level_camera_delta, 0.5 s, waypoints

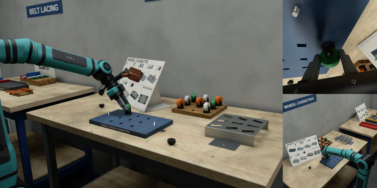R -90 361 1269, 52 85 -8, 24 -6 97, 43. Camera 420, -1 23 97, 100 4 0

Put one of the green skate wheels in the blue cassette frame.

R501503500500500500515
